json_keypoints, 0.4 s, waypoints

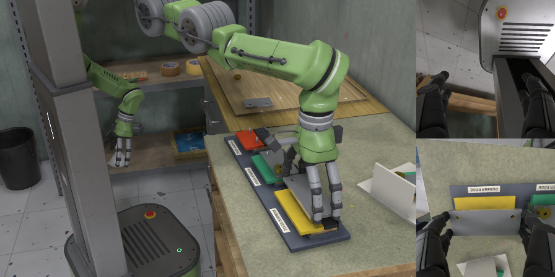R 133 -779 935, 0 1 -100, 31 95 1, 126, tips 18 -71 147, 18 71 147, -18 70 147, -18 -71 147. L 58 188 552, -42 0 -91, 0 -100 0, 126, tips 18 74 147, 18 -74 147, -18 -74 147, -18 74 147. Base. Camera -379 -1274 1465, 44 74 -50, 84 -53 -5
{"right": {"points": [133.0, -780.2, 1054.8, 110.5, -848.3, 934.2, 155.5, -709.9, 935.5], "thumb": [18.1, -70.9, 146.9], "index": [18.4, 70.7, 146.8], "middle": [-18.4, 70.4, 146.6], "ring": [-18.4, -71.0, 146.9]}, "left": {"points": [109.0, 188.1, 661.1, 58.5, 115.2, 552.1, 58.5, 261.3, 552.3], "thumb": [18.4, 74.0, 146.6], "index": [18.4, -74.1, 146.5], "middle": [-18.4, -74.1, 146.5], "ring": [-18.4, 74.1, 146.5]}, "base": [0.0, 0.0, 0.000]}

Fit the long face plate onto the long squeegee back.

{"right": {"points": [132.6, -782.2, 1054.9, 112.1, -844.6, 934.9, 152.8, -719.3, 935.0], "thumb": [18.1, -60.9, 149.9], "index": [18.4, 57.7, 149.9], "middle": [-18.4, 54.4, 150.7], "ring": [-18.4, -55.2, 150.9]}, "left": {"points": [107.7, 188.7, 661.7, 58.7, 115.4, 552.4, 58.8, 261.5, 552.0]}, "base": [0.1, 0.1, 0.000]}
